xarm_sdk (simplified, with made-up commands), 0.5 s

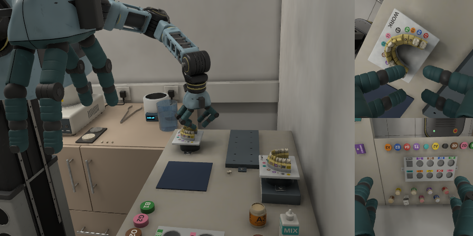R 341 -359 375, 0 0 -100, 0 100 0, 112, tips 19 -66 131, 19 66 131, -19 66 131, -19 -66 131. L 354 285 82, -6 10 -99, 84 55 0, 19, tips 19 18 109, 19 -18 109, -19 -18 109, -19 18 109. Base. Camera 541 -655 489, -24 90 -36, 97 23 -8
right.set_servo_cartesian([341.1, -359.3, 374.6, 179.9, -0.1, 179.9])
right.set_gripper_position(850)
right.move_thumb(18.6, -65.9, 131.1)
right.move_index(18.6, 65.7, 131.2)
right.move_middle(-18.6, 65.7, 131.2)
right.move_ring(-18.6, -65.8, 131.2)
left.set_servo_cartesian([354.3, 285.2, 82.5, 179.8, -7.0, 123.1])
left.set_gripper_position(148)
left.move_thumb(18.6, 18.1, 109.4)
left.move_index(18.6, -17.6, 109.3)
left.move_middle(-18.6, -17.6, 109.3)
left.move_ring(-18.6, 17.7, 109.4)
base.move(0.0, 0.0, 0.0)

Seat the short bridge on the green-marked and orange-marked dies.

right.set_servo_cartesian([341.0, -359.3, 374.7, 179.9, -0.1, 179.9])
right.move_thumb(18.6, -65.8, 131.2)
right.move_ring(-18.6, -65.7, 131.2)
left.set_servo_cartesian([376.9, 271.7, 82.2, 179.6, -6.2, 97.0])
left.set_gripper_position(145)
left.move_thumb(18.6, 18.1, 109.3)
left.move_index(18.6, -17.3, 109.4)
left.move_middle(-18.6, -17.4, 109.5)
left.move_ring(-18.6, 17.2, 109.5)
base.move(-0.1, 0.2, 0.0)
